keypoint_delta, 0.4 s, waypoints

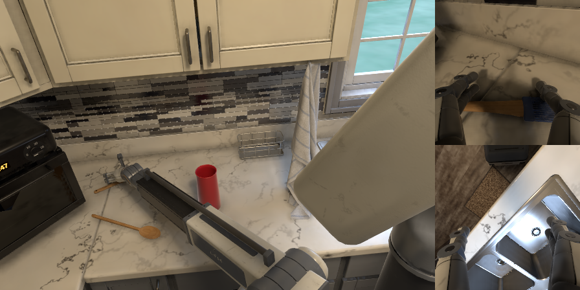R 638 698 694, 0 100 0, -76 0 66, 126, tips 0 -75 146, 12 74 147, -12 74 147. L -475 841 1034, -52 51 69, 83 9 55, 97, tips 0 58 145, 12 -57 147, -12 -57 147. Camera 870, -4 57 82, 100 7 0

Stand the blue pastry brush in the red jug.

R501500500501500500501500500 L500508500503501502496501498t500500500i500500500m500500500
